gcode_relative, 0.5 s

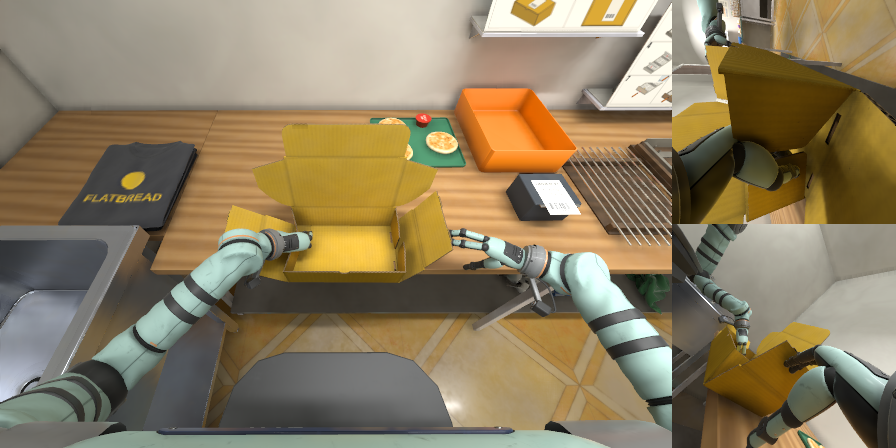R 369 -265 915, 31 65 -70, 31 63 72, 81, tips 13 -10 103, 18 89 104, 4 89 106. L 450 89 849, 66 7 -75, -11 99 0, 0, tips 15 -33 104, 19 -43 106, 3 -42 104. Base. Head 0 52. Camera 95 -3 1426, 57 0 -82, 0 -100 0

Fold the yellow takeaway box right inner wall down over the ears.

T1 G91 G1 X7.0 Y6.4 Z14.2 A-0.5 B0.4 C7.4 S80.4
T2 G91 G1 X1.6 Y0.8 Z-2.9 A0.2 B-0.3 C-0.3 S0.0
T2 M100 (thumb) -1.2 -1.0 -1.0
T2 M100 (index) -0.1 1.3 -0.5
